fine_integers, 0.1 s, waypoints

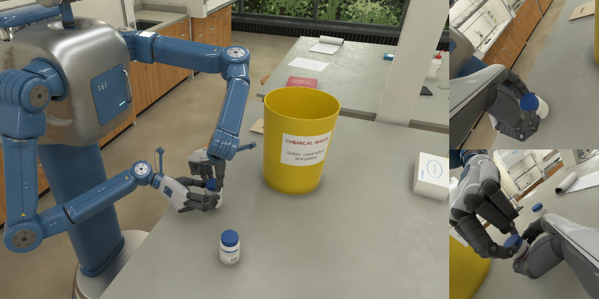R 569 -9 1022, 72 61 -34, 65 -76 1, 58, tips 23 27 177, 33 106 178, 9 106 177, -14 61 79, -31 60 72. L 571 -4 1076, 0 0 -100, 79 -62 0, 46, tips 26 -28 177, 33 -98 178, 9 -93 178, -15 -61 79, -31 -59 72. Camera 973 -872 1875, -31 77 -56, 93 38 0
56927,-869,102214,-21521,-8042,-15123,5765,2291,2697,17654,3320,10574,17782,850,10611,17674,-1435,6142,7912,-3126,5950,7202,57136,-402,107600,-28252,-13718,-35,4598,2562,-2823,17675,3272,-9770,17806,858,-9332,17757,-1468,-6101,7939,-3131,-5918,7237

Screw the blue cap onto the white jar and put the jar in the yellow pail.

56836,-939,102468,-21401,-8113,-15070,4278,2765,6567,16591,3137,8724,17369,849,8997,17268,-1457,6188,7874,-3050,5905,7228,57127,-374,107473,-29098,-11743,-41,3178,2229,-6930,16473,3094,-7764,17196,858,-7856,17243,-1502,-6149,7895,-3023,-5818,7298
